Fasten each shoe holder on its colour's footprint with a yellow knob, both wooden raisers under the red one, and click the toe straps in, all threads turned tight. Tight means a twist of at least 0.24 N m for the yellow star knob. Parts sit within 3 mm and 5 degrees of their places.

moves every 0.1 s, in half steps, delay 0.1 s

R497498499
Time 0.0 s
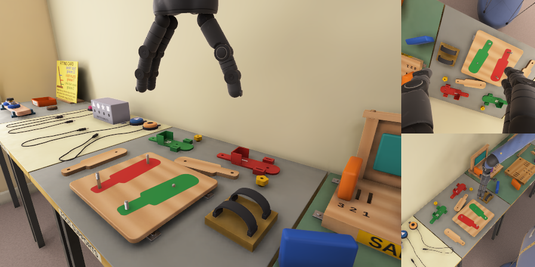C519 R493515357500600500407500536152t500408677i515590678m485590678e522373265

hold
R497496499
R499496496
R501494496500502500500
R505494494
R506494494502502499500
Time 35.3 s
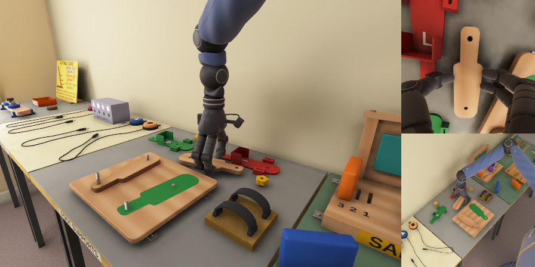C519 R509579404500600501453501412052t500461663i515536663m485536663e538441312

R474406491500534500500
R454416487500554500500e500472487
R433434481498566501500e497478497
R417458475498570501500e497496505
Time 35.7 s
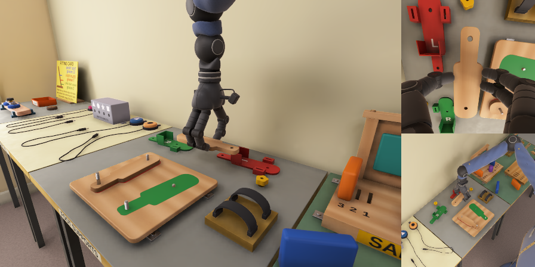C519 R504562402500600501434501425052t500461663i515536663m485536663e539434307

R410476471498572501500e499510509
R407490470499572503500e496512514
R405496471501572502500e493512519
R405498471500572500500e493514523
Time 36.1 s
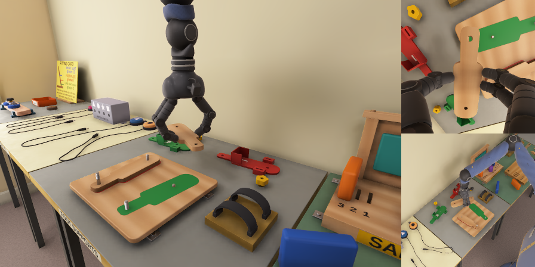C519 R485556395500600500404500474052t500461663i515536663m485536663e538434309

R405496471500572500500e490514528
R407498470501572502500e488516529
R410498471501570502500e485510532
R416502473499562503500e479486534
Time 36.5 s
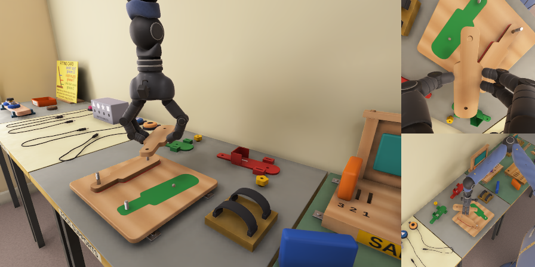C519 R465556389501600501403501525052t500461663i515536663m485536663e534436316

R426502477499552503500e475478535
R440506481501536502500e481490527
R453510483501520502500e489510520
R472512490
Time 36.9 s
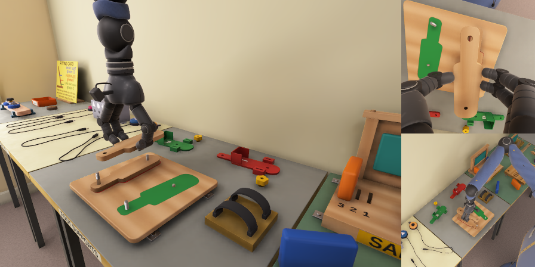C519 R452557385501600500416500554052t500461663i515536663m485536663e530432322

R484514495
R493516498500500500500
R496514499
R497512499
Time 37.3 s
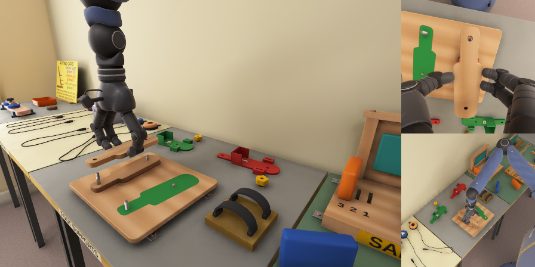C519 R449561383500600500418500557052t500461663i515536663m485536663e529435325

R497510499
hold
R497500499
hold
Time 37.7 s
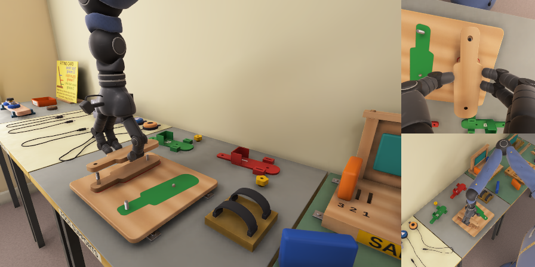C519 R449564384500600500418500557052t500461663i515536663m485536663e529437325

hold
R498502501
R498508501
R497510499
R499508498502500499500i500490497
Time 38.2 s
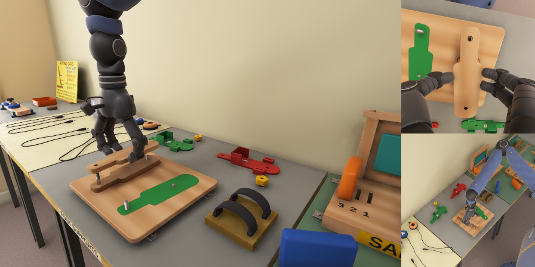C519 R449565384500600500418500557052t500461663i515536663m485536663e529438326

R499510498
R497510499
R498512501
R498512501
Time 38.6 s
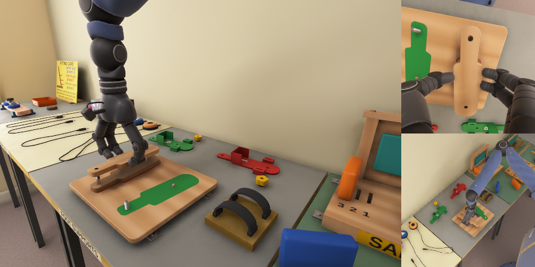C519 R449568384500600501418499557052t500461663i515536663m485536663e529439326

R497512499
R497510499e502506499
R497512499e499506503
R497514499
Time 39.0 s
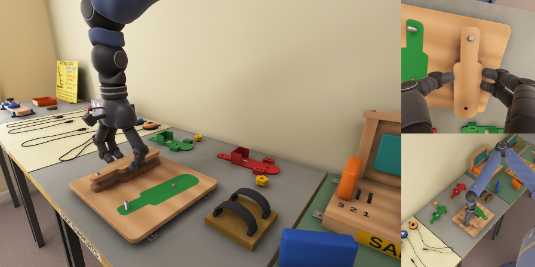C519 R449571384500600501418499557052t500461663i515536663m485536663e529441327

R497514499
R497508499
R497502499
hold
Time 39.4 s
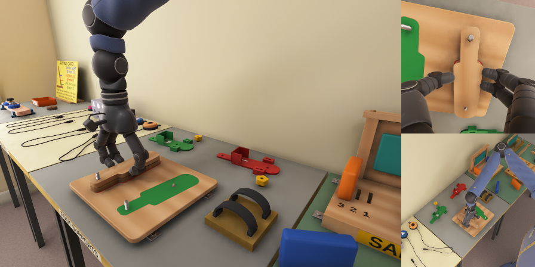C519 R449574384500600501418499557052t500461663i515536663m485536663e529443327

hold
R497492499t500508498i500495499m500494499
R497484499t500499500i500499500m500499500
R497472499t500499502i500501502m500501502
R498460501498500501500t500498503i500502504m500502504
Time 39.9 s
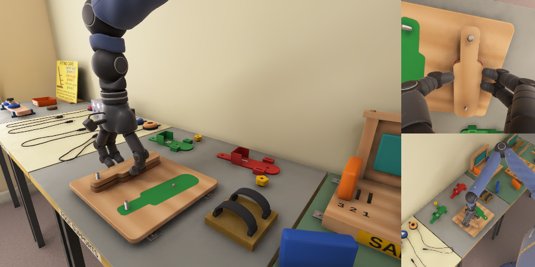C519 R449572384500600501418499557054t500460664i515536663m485537664e529442327

R498448501t500499503i500502504
R497446499e500466487
R497458499i500501501m500501501e498472492
R497472499t500501499e500486494
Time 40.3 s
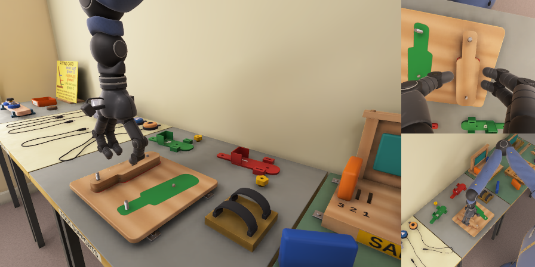C519 R449564384500600501418499557058t500458667i515539667m485539667e529437325

R498486501
hold
hold
hold
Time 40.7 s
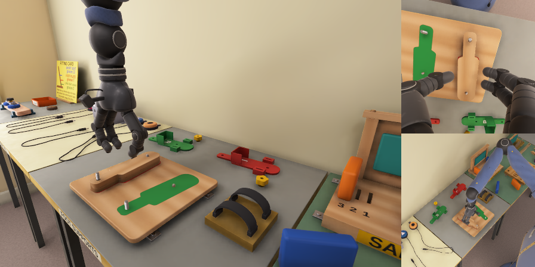C519 R449560384500600500418499557057t500459666i515539668m485539668e529434324

Rt500499500m500501500
Rt500492505i500507505m500507504
Rt500476512i500523511m500523511
Rt500464512i500539511m500539511
Rt500464505i500536505m500536505
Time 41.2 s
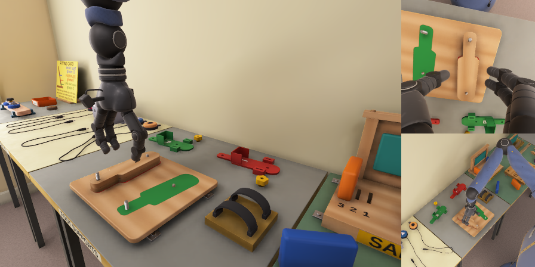C519 R449560384500600500418500557091t500442676i515556677m485556677e529434324

Rt500473498m500521500
Rt500486497i500513498m500513498
Rt500493498
hold
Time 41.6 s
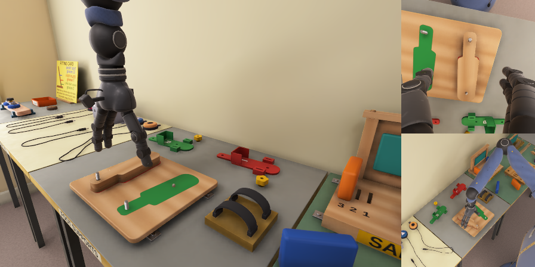C519 R449560384500600500418500557152t500409677i515588678m485588678e529434324

R497496499t500505500i500495500m500495500
R502492499t500513500i500487500m500488500
R509488503500498500500t500512500i500488500m500488500
R531488511500492500500t500510500i500489500m500489500
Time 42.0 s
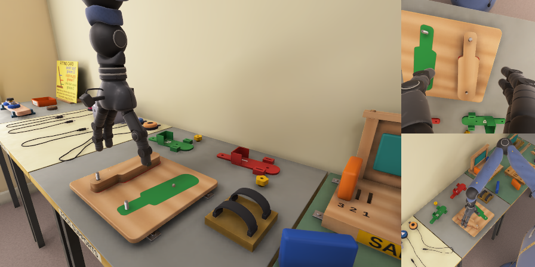C519 R449560384500600500418500557141t500417677i515580678m485581678e529434324

R552494520499484498500t500507500i500489500m500489500
R575498527499466498500t500506500i500489500m500489500
R589498531500450500500t500506500i500489500m500489500e520496462
R600496534500440500500t500507500i500489500m500489500e518492463
